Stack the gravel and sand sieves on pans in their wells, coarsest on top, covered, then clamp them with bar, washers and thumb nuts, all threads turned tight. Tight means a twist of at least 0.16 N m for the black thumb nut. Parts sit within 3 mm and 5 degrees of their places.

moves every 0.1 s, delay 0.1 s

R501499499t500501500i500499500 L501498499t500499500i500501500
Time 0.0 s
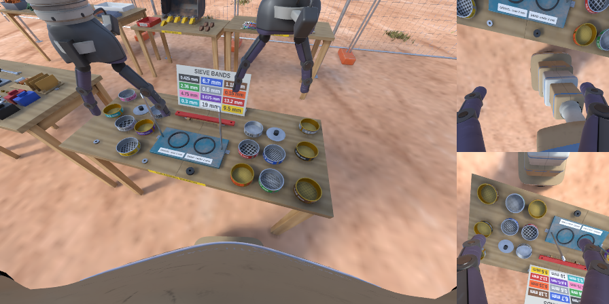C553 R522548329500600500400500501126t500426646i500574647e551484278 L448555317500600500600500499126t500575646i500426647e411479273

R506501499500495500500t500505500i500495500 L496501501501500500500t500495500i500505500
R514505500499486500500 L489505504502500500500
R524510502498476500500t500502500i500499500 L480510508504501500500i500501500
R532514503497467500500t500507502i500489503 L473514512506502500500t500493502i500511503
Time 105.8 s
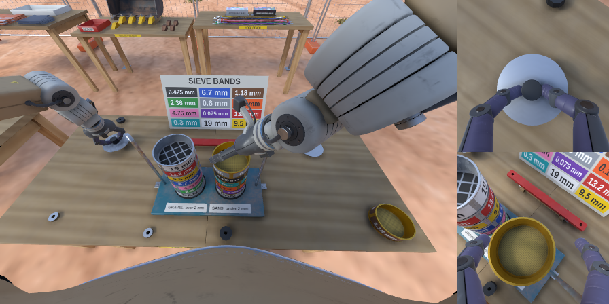C553 R505582317467583545580499559120t500432647i500568647e574496293 L379624358475591533579500561021t500518645i500480646e382534289

R544494531492511495500e524503498 L539458488500508500500
R549502521494512497500 L540460487499508500500
R553507511496512498500 L542460485499508500500
R555511503497512498500 L542460485499508500500e513476504
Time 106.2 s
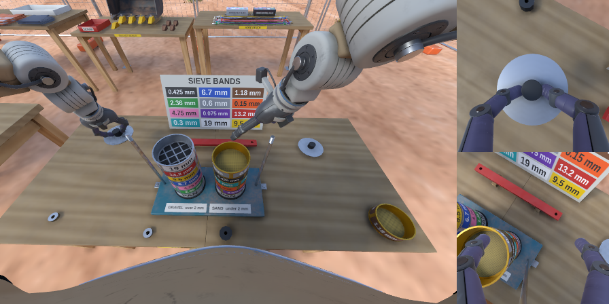C553 R521579330480590539589500546120t500432647i500568647e585496291 L394608354479591536586499552021t500518645i500480646e381525287

R556514497498511498500 L542461485499508500500e516470503
R555515494499511499500 L543461485500508500500e520466502
R553516491499510499500 L542463483499508500500e522466500
R553517489499510499500 L543464482499509500500e525465498
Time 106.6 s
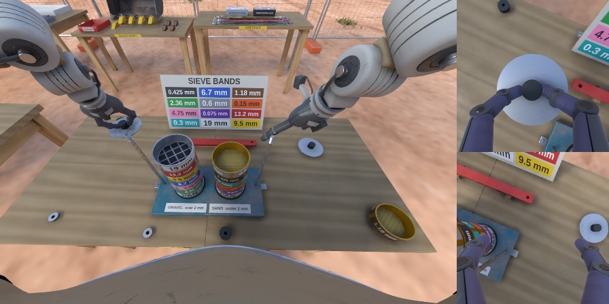C553 R544585330488591539595500531120t500432647i500568647e601500287 L411592348483591538591499541021t500518645i500480646e386513287

R552517487499511499500 L544466481499509500500e525468497
R550518486499511500500 L544470480499508500500e527469496
R550519485499511500500 L545473478499508500500e528473496
R550520484499511499500 L546475476499508500500e527479498
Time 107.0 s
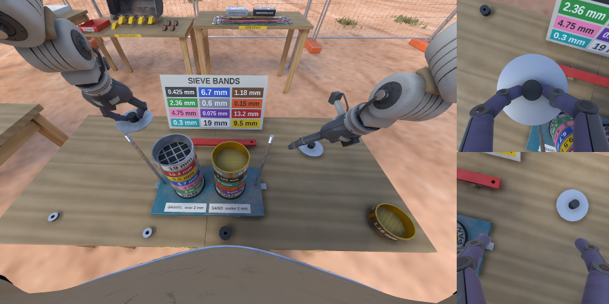C553 R567593326494592539599500516120t500432647i500568647e617507280 L429578341488591540596500529021t500518645i500480646e396497284

R548520482499511499500 L547479475499508499500e527484500
R548519481499511499500 L548483474500508499500e529485500
R547518479500511499500 L547489473500508500500e531488501
R547518477500512499500 L548492471499508500500e533490501
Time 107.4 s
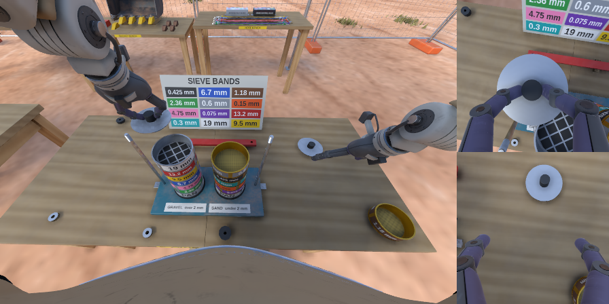C553 R587602319500593538600500500120t500432647i500568647e631518268 L449570331493591541598500518021t500518645i500480646e407488283

R546517474500512500500 L547496470499508499500e534492502
R546515472500512500500 L545500470499508499500e535494502
R543513471501511499500 L539503473500507499500
R542512470501512499500e506538448 L532504478500506500500e518500503
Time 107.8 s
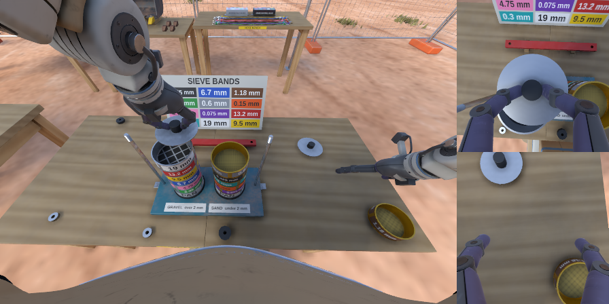C553 R608611309506593537599500483120t500432647i500568647e641533248 L470569319497591541600500506021t500518645i500480646e422484282

R542510468501512499500 L523504484500504500500e523502502
R547509464500513498500 L516503489499503500500e519501502
R546508463501513498500e491510445 L509500492
R540509466501511499500e489499453
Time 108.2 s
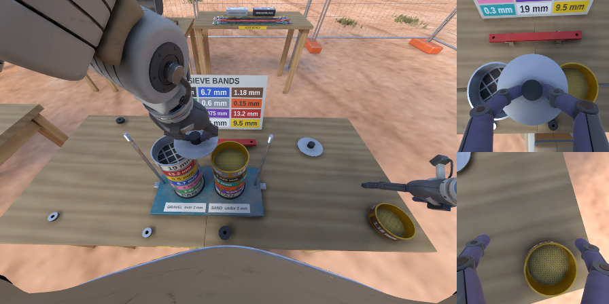C553 R627616296513592537594500466120t500432647i500568647e642546224 L481571312500591541600500500021t500518645i500480646e432483282

R535507469501510499500
R530505473501509499500 L498499500
R521504480500507499500
R514503486500504499500
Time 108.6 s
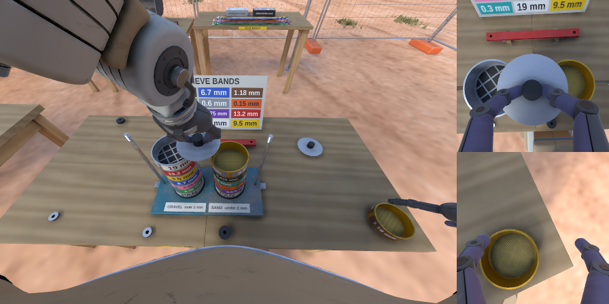C553 R643620283519592535588500453120t500432647i500568647e637546206 L482571312500591541600500499021t500518645i500480646e432483282

R507500492500502500500
hold
hold
R498498500
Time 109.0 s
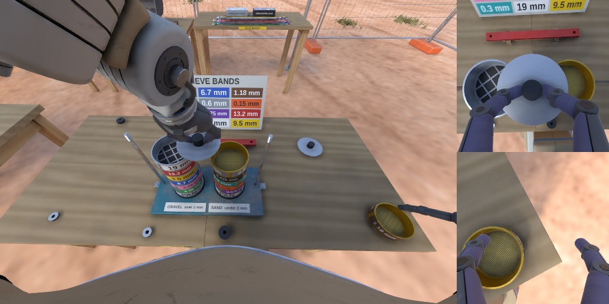C553 R647621279521592534586500449120t500432647i500568647e635546203 L482571312500591540600500499021t500518645i500480646e432483283

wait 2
R498497500 L498498499
R497497500 L497499499
hold
R498498499
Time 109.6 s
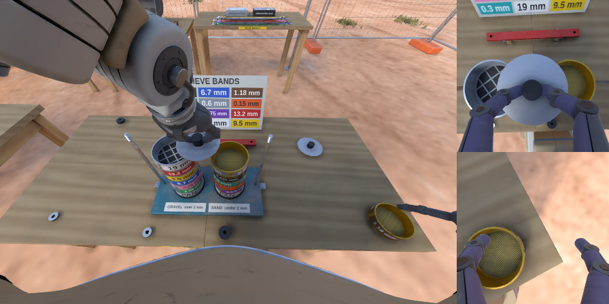C553 R647621280521592534586500449120t500432647i500568647e636546203 L481571312500591541600500499021t500518645i500480646e432483282

L499498499
hold
B500503500
B501514500
B501529500
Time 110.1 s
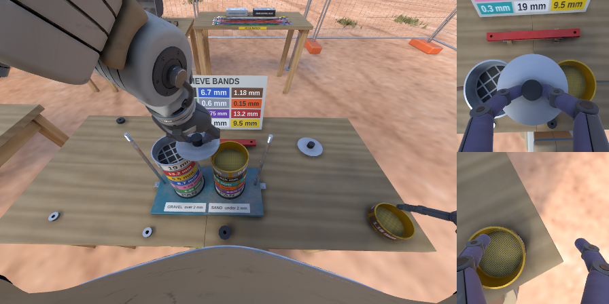C553 R647621280521592534586500449120t500432647i500568647e635546203 L481571312500591541600500499021t500518645i500480646e431483283

B501540499
B501541499
B501532500
B501516500
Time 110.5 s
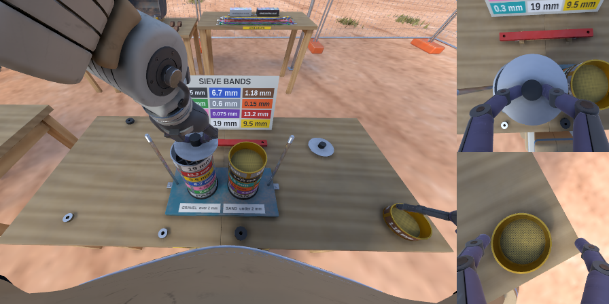C553 R646621280521591534586499449120t500432647i500568647e636546203 L480571312501591540600500499021t500518645i500480646e431483283

hold
hold
hold
hold
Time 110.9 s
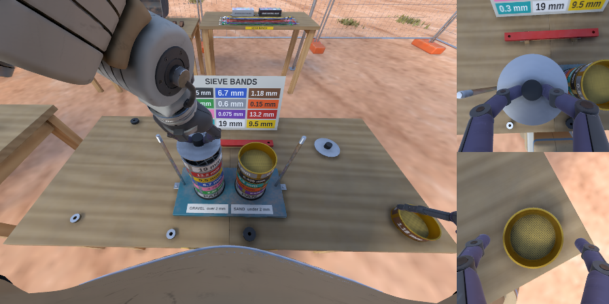C553 R647622280521592534586500449120t500432647i500568647e635546203 L482571312500591540600500499021t500518645i500480646e432483282

hold
hold
hold
R502504499 L501502498
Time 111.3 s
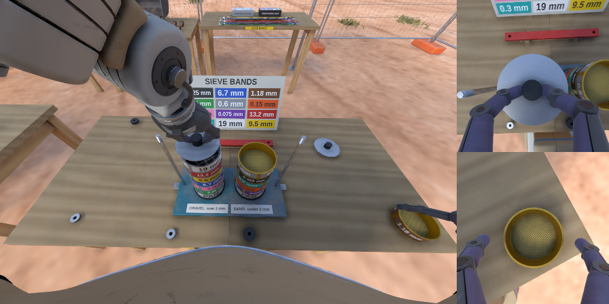C553 R647621280521592534586499449120t500432647i500568647e636546203 L481571312500591541600500499021t500518645i500480646e432483283

R504509500 L501505497
R503510500 L501506497
R500507500 L500505498
R499504499
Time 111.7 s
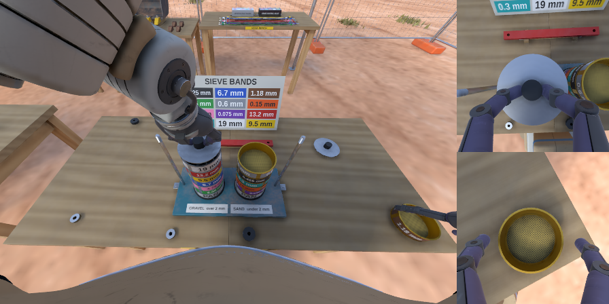C553 R648625280521592534586500449120t500432647i500568647e636547204 L482573312500591540600500499021t500518645i500480646e433484283

R499501499
R499500499
hold
hold
